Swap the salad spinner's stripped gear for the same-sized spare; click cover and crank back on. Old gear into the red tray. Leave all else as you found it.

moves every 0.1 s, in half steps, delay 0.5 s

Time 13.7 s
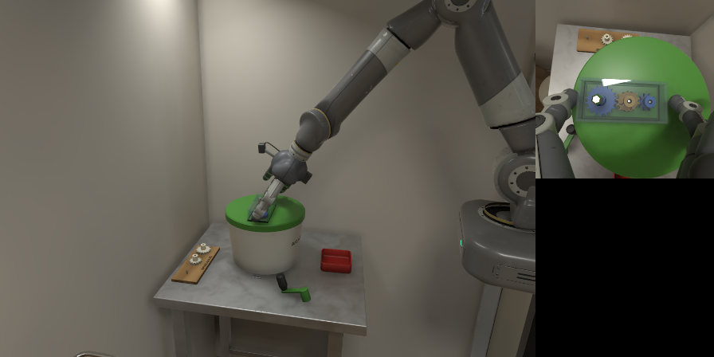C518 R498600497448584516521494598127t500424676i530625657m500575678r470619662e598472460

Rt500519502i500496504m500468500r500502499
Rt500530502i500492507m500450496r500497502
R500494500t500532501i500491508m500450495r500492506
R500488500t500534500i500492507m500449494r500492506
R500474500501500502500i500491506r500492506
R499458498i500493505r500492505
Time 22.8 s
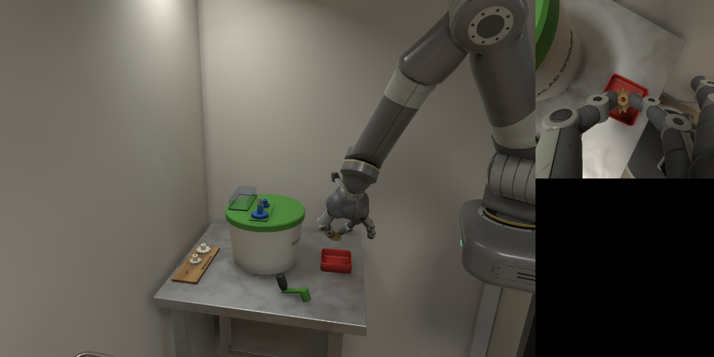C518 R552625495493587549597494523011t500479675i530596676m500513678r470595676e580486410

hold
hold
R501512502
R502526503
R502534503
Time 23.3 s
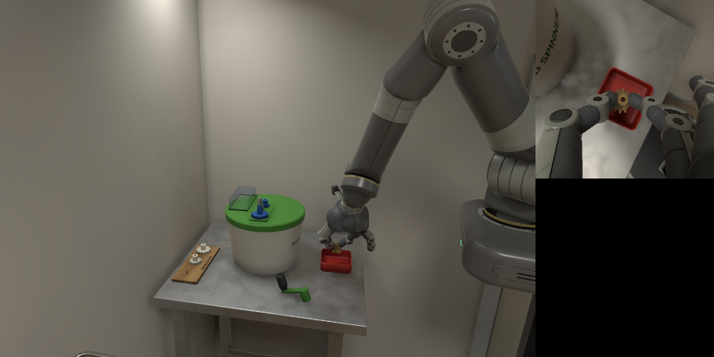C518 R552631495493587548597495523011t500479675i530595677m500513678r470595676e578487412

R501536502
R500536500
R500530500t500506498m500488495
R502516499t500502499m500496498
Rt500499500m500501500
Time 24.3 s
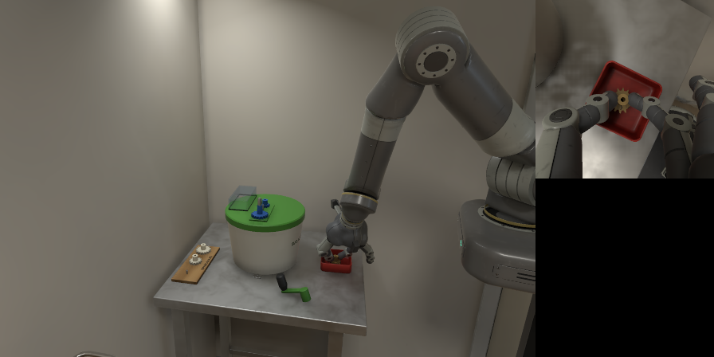C518 R553642495494587548597495523012t500479675i530595677m500514678r470595676e568495415

R500480500t500502500i500521488r500520489
R501462502t500499500i500520487m500506499r500520488
R501448504500494500500i500515489r500516489
R497436510500488500500i500511491m500503500r500511491
R490420520497478500500
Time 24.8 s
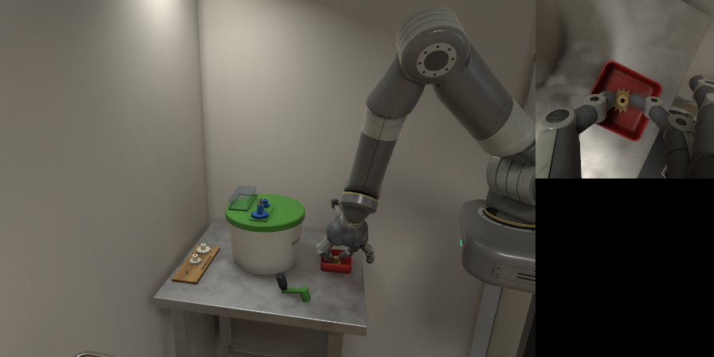C518 R553641495493587548597495523021t500474675i530595676m500518679r470596676e569495415

R483408525496470498500
R473408524496466498500i500502498r500502498
R461414521499464498500
R451424521499464498500
R445432520498464497500
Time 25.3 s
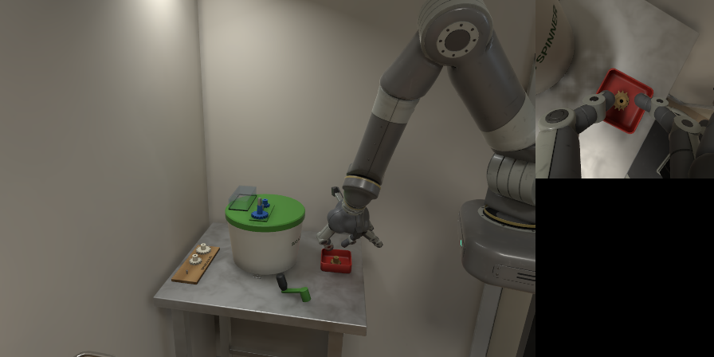C518 R552628496490588547595495530027t500474676i530621660m500524678r470622660e583481417

R440438519498466497500
R435444516496464498500
R432452512496464498500
R428458513496464498500
R423464509496464498500
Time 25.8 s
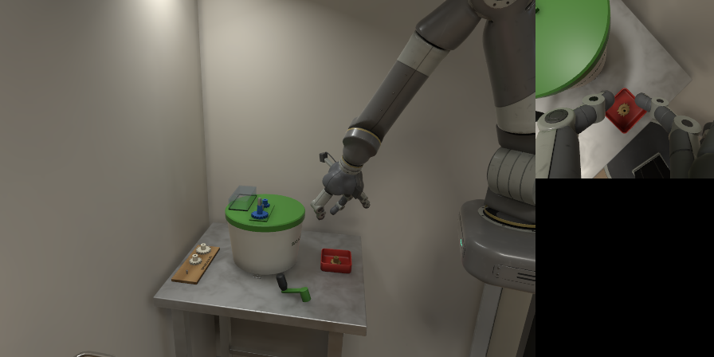C518 R542605502477589539580495560028t500474676i530624657m500525678r470624657e605467432

R419472507498464497500
R413478506498464497500
R408484506498464497500
R404490504498464497500
R397498501498464497500
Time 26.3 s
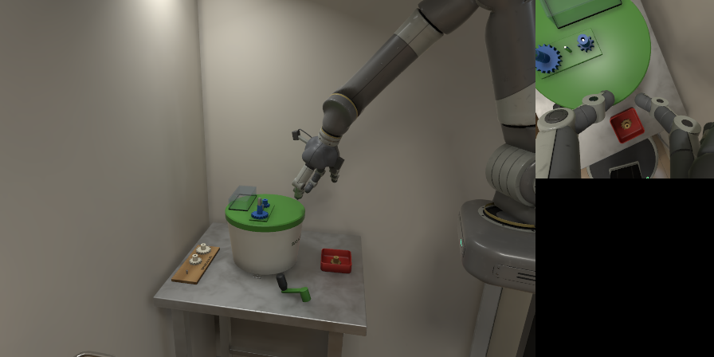C518 R523591506469591527555494583028t500474676i530624657m500525678r470624657e607466444

R394508498498470497500
R396516497500478497500
R398526493500488497500
R401536490500496497500
R406550487500500497500
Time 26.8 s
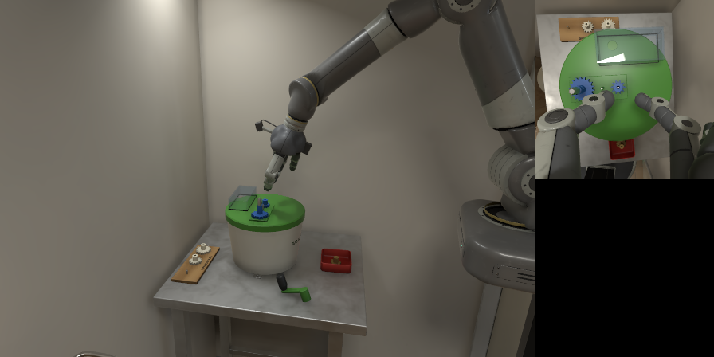C518 R498586507466593513524495597028t500474676i530624657m500525678r470624657e591474453

R411560483500502497500
R421568483500502497500
R430578482500500497500
R443588480500500497500
R456594477
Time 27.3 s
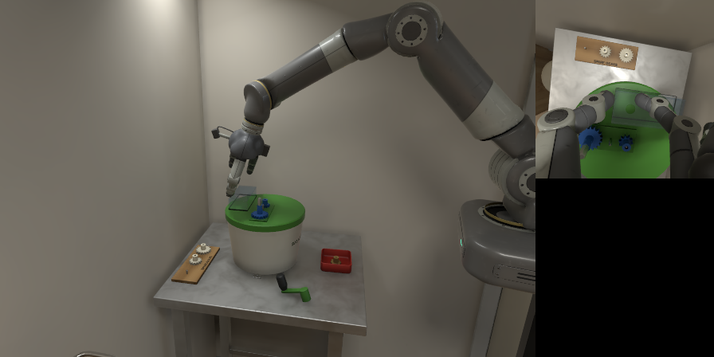C518 R469593505469595508509495599028t500474676i530624657m500525678r470624657e569492457

R471594477502502499500
R482590479502502499500
R491572484
R497550492500500500500
R500522497
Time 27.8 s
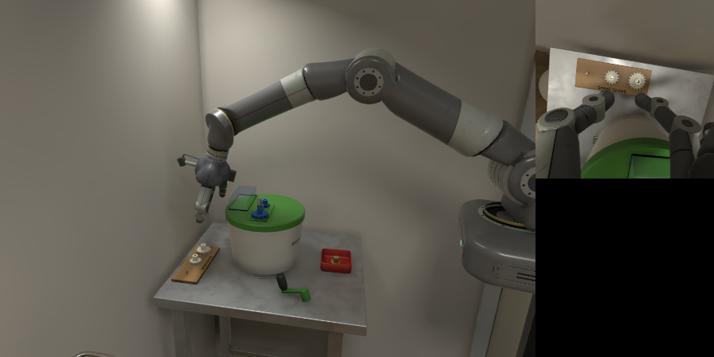C518 R450614500474596507509495599028t500474676i530624657m500525678r470624657e553516458

hold
R502500499
hold
R500502500
R500514500
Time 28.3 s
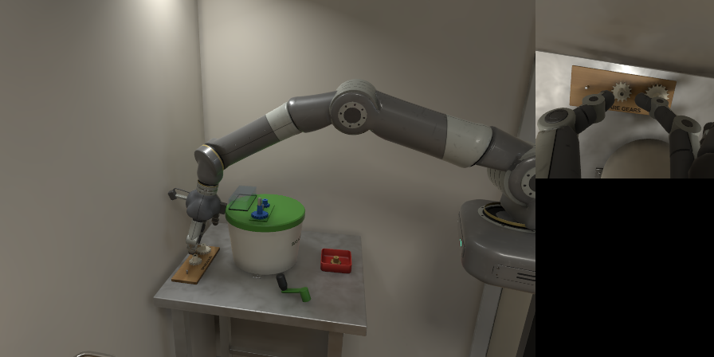C518 R447633496475597507510495599028t500474676i530624657m500525678r470624657e548527457

R502528499t500503500m500496500
R502534499t500504500m500494500
R500530500t500504500
R500518500t500504500m500494499
Rt500504500m500494500
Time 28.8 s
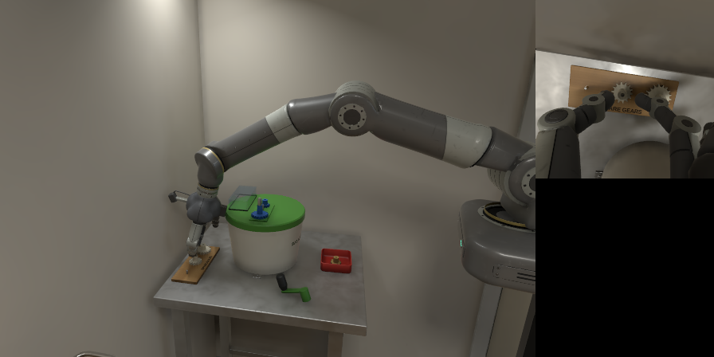C518 R447634496475596507510495599028t500474676i530624657m500525678r470624657e548528457

R500500500t500504500m500499500
Rt500499500
Rt500503499i500499502m500494497r500499501
Rt500506498i500495505m500487495r500493506
Rt500509497i500493506m500484494
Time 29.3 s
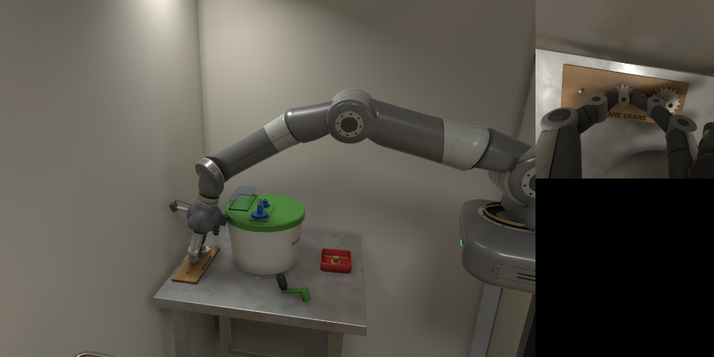C518 R447641496475597507510495599018t500478676i530624657m500519678r470624657e547531457

Ri500493506r500492506
R500498500i500492506m500485494r500492506
R500484500i500492506r500492506
R500464500i500492506r500492505
R502450499i500492505r500492505
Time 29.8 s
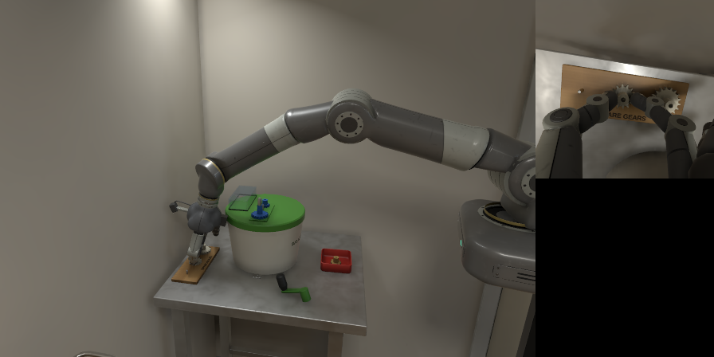C518 R447641496475597507510495599015t500479676i530623659m500518678r470621660e547531457

R502446499i500492505r500492505
R503434500i500493504r500492505
R507420502i500493504r500492505
R516406501r500493504
R523400501
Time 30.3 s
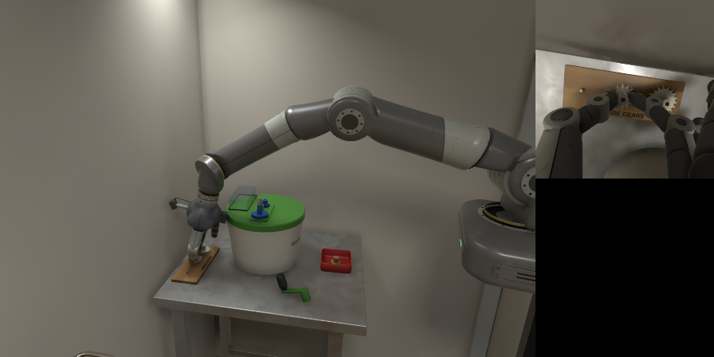C518 R447636496475596508510495599015t500480675i530611668m500518678r470609668e548527457

R533400501i500497501
R540404503
R541416502500502497500i500497501
R541428502500506497500i500496502
R538440502499516498500
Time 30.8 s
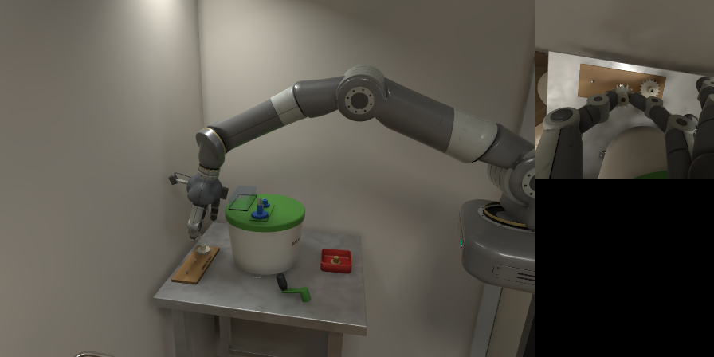C518 R449614496474596508510495599015t500480675i530601674m500518678r470599675e554513455

R538448502500528500500
R538454502502534499500
R537456500500536497500
R537462500499538498500
R538466502500536500500
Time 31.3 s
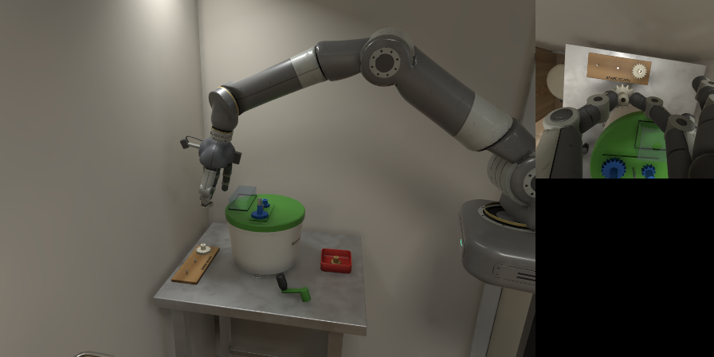C518 R460591496475596509514495599015t500480675i530596676m500518678r470597676e565496451

R540468501502536499500
R540472501500536497500
R540476501500536497500
R541480502499536498500
R544486503500536500500
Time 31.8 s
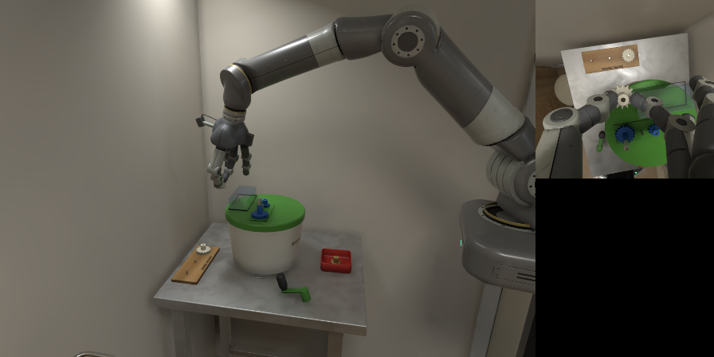C518 R470579497479596516545495589015t500480675i530595677m500518678r470597676e572487443

R546494501502536499500
R546504501500534497500
R544514503499534498500
R538528504500536500500
R531538502502536499500
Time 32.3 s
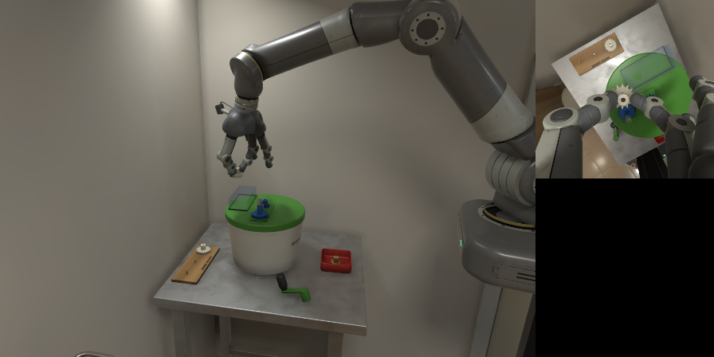C518 R482572497486596522573495568015t500480675i530595677m500518678r470597676e578482436

R523548501500536497500
R516554501499536498500
R511554502500532500500
R507552500500528500500
R502542499500518500500
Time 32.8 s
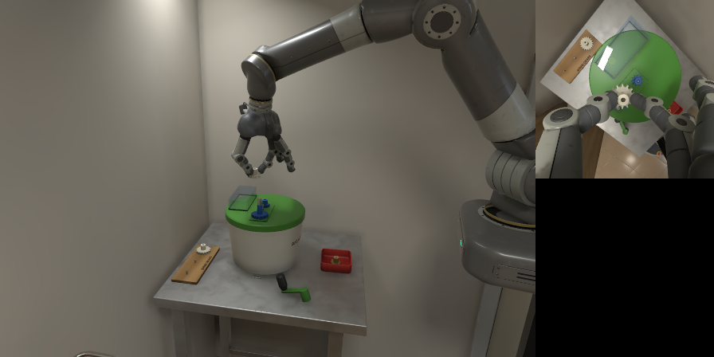C518 R494576498494596526592495539015t500480675i530595677m500518678r470597676e579482431

R498530501502508499500
R500516500
hold
hold
hold
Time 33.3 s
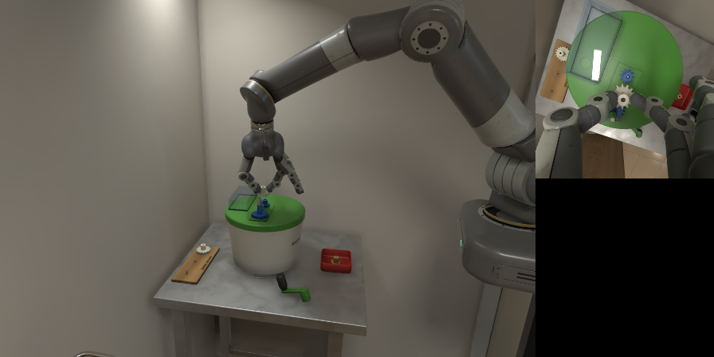C518 R498590498503597526599494510015t500480675i530595677m500518678r470597676e571488428

R500502500499498498500
R500506500498494497500
R500512500
R500518500
R500520500
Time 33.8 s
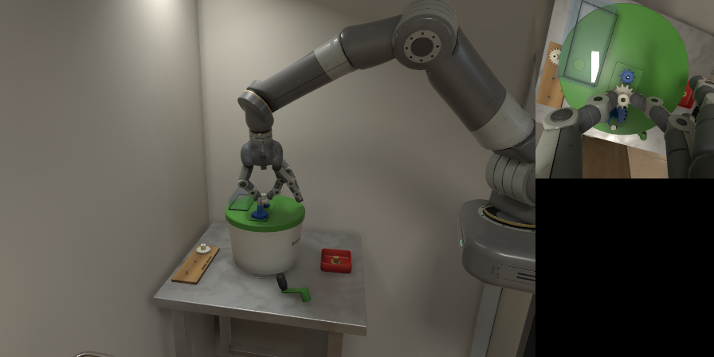C518 R497593498504596526599494508015t500480675i530595677m500518678r470597676e570490428

R500518500
R500516500
R500516500
R500510500
hold
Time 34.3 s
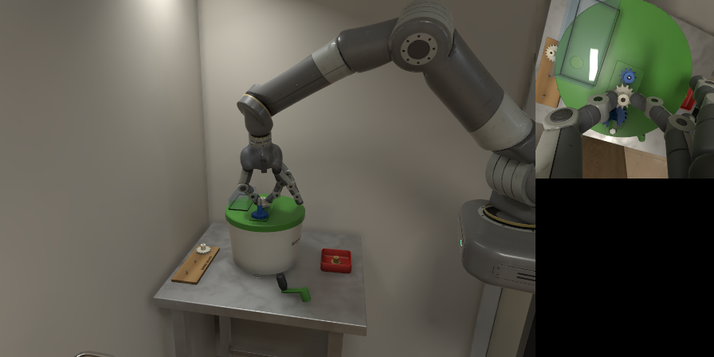C518 R497597498505597525599492511015t500480675i530595677m500517678r470597676e569491429

hold
Rt500507497i500503498m500487494r500502499
R500500500t500502499i500514492m500494497r500513492
Rt500497500i500517491m500502499r500517490
R500496500t500496501i500522487m500505500r500522485
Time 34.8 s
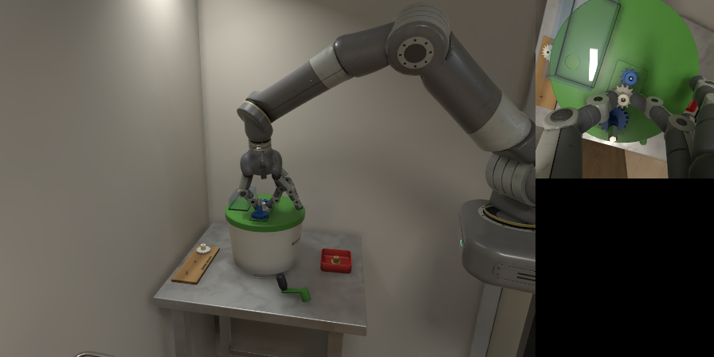C518 R497600498504597526599493511015t500480675i530595677m500518678r470597676e568492429

R500484500t500495501i500518487m500505500
R500472500t500495501m500506501r500512490
R500470500501496502500t500488500i500508493m500512500
R500476503503490500500t500481500m500519500r500504497
R496478505506480501500t500475500m500525500
R491480509506472501500t500472500m500527500
R491484511507470502500t500471500m500528500
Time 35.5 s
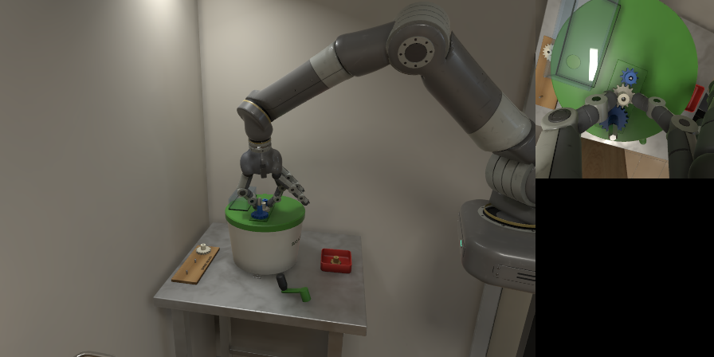C518 R497597498504597526599493511023t500476676i530619662m500522678r470620661e569491428

R489488515508468504500t500471499m500528499
R489488515508466504500t500475499m500524499
R489490515508466504500t500481499
R489492515508468504500
R490494517508468504500
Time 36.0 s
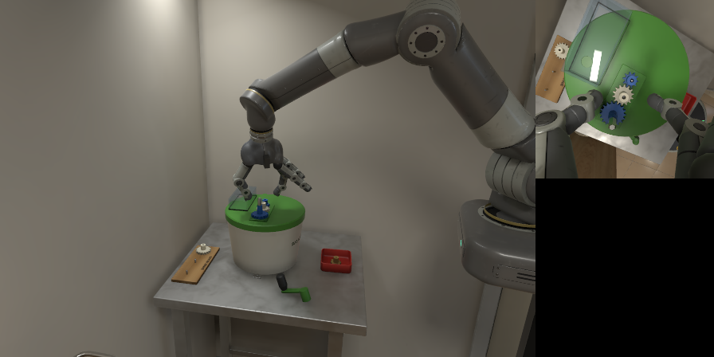C518 R496591500499596529596493527078t500449677i530625657m500551679r470625657e573486429

R489494515506468505500m500501500
R490496517505468506500t500499500
R489496518506466508500
R489498518506466508500
R489498518505468506500
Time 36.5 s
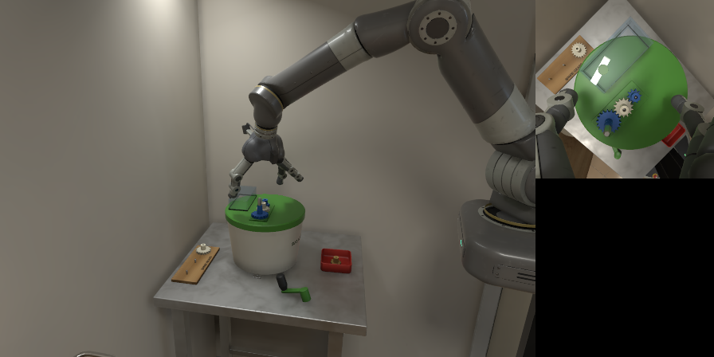C518 R493588504485593534583493556135t500420676i530625657m500578678r470625657e579482432

R489498518503468508500
R489498518503468508500
R490500520503468508500
R488504521501466509500
R487504522501466509500
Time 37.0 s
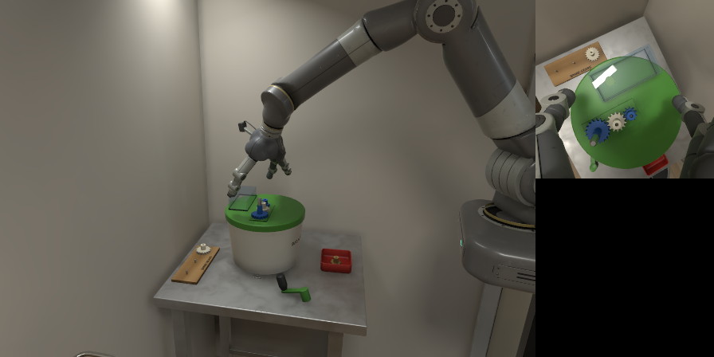C518 R489587509469590532561493579137t500418676i530625657m500579678r470625657e584478441

R488504521501472509500
R489508515500478507500
R493514508499486506500
R498518504500494503500
hold
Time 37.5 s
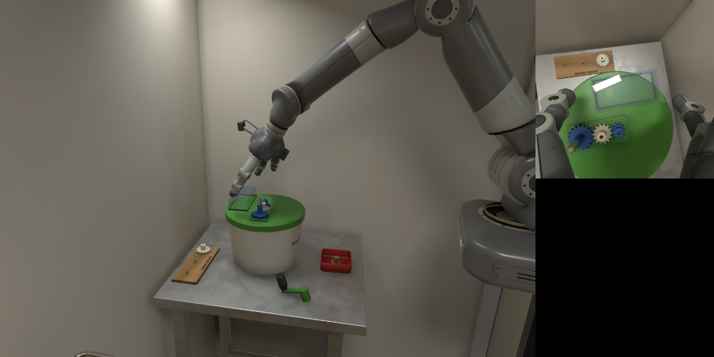C518 R485588514454586522533493594138t500418676i530625657m500579678r470625657e589476457

R500504497
hold
hold
R500512500
R500524500
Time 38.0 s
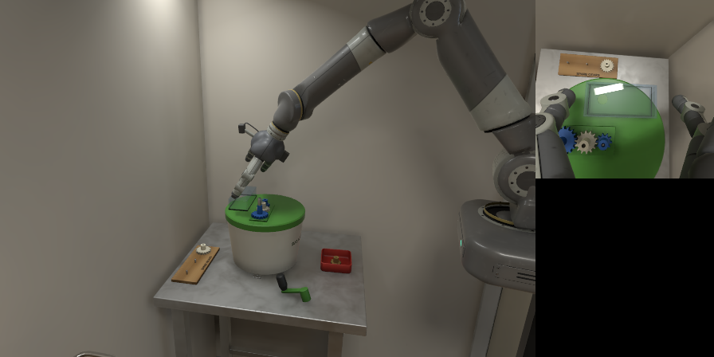C518 R483591517448584516519494598138t500418676i530625657m500579678r470625657e590478465

R500530500
R500530500t500505500m500495500
R500526500t500506500m500494500
R500522500m500494500
R501512502m500494500
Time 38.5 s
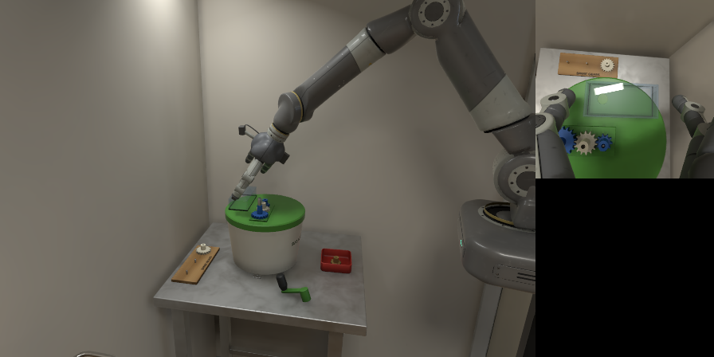C518 R483593517448584516520494598138t500418676i530625657m500579678r470625657e590479466

Rt500501500m500494500
R500500500t500502500m500494500
Rt500503500m500494501
Rt500501500m500498501
Rt500511502i500497503m500481502r500498502
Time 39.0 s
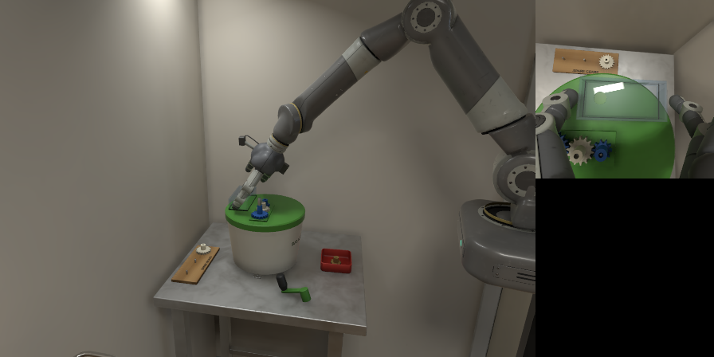C518 R483600517448584516520494598126t500424676i530625657m500573678r470625657e588481469

Rt500523502i500493506m500463499r500494505
Rt500533501m500449494r500492507
R500498500t500533501i500492506m500451494r500492506
R500480500t500535500i500492506m500450493r500492506
R502458496i500492506r500492506
R513436483i500492505r500492505
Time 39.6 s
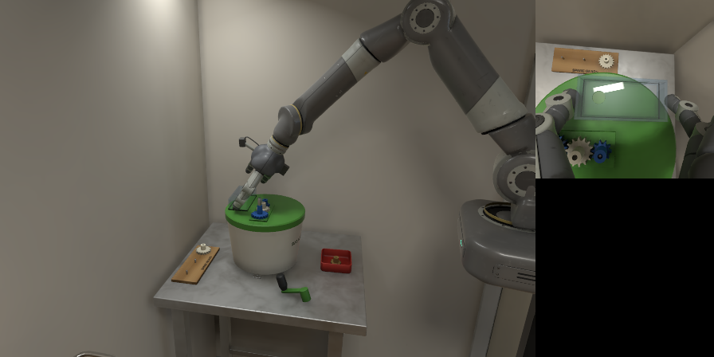C518 R483600517448584516520494598118t500425676i530623659m500566679r470623658e588481469

R523424471i500492505r500492505
R537432453t500533500i500492505r500492505
R548454437i500492505r500492505
R552486435i500492504r500493504
R545514440
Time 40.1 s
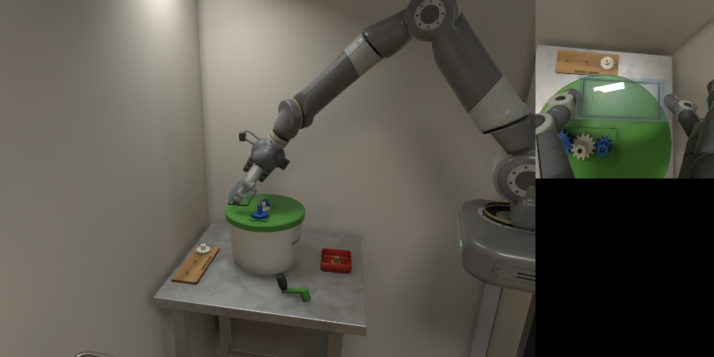C518 R484592515448584516520494598116t500427676i530611668m500566678r470611668e591477465

R531538460499502498500
R516548478i500496502r500498501
R506546491
R502540499
R500536500
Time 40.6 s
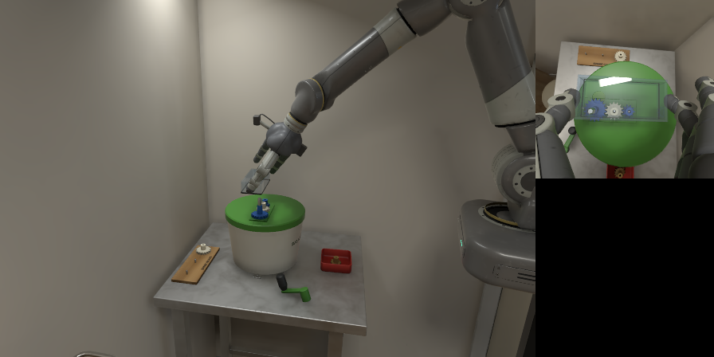C518 R496583500447583516520494598116t500427676i530599675m500566678r470600674e605468453

R500530500
R501516502
R500504500
hold
hold
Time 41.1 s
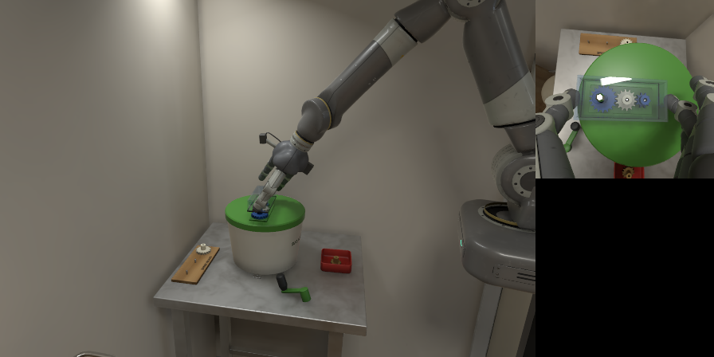C518 R498595497448584516521494598116t500426676i530595676m500566678r470598675e601470455

R501502502
R501504502
R500508500
R500510500
R500510500
R500508500
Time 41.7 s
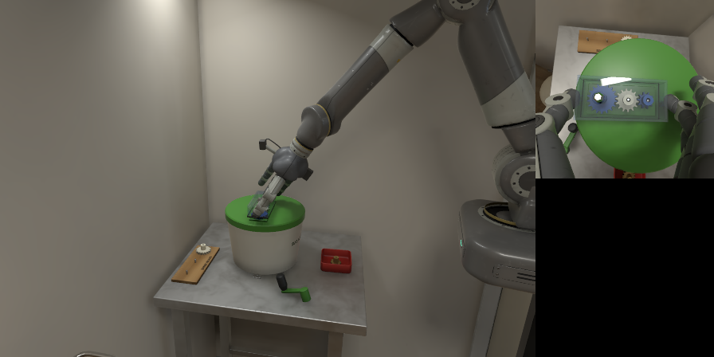C518 R498597497448584516521494598116t500426676i530595677m500566678r470598675e600471457

hold
hold
R502500499
hold
R500502500
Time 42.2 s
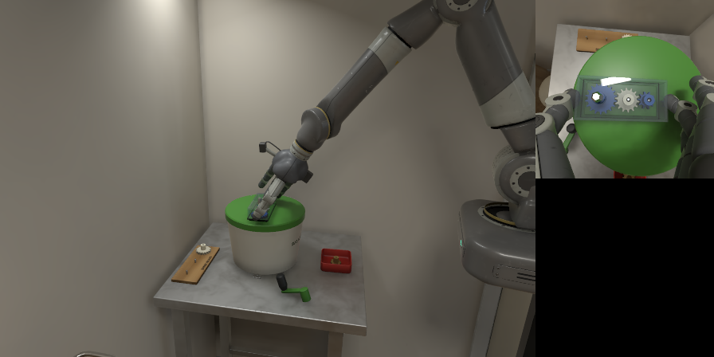C518 R498599497448584516521494598116t500426676i530595677m500566678r470598675e598472458

R500510500
R500518500
R500526500
R500532500
hold
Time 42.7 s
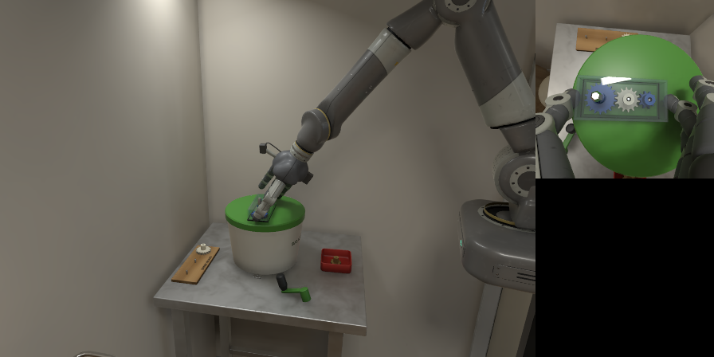C518 R498600497448584516521494598116t500426676i530595677m500566678r470598675e598472458

hold
R500514500
R500502500
R500500500
hold
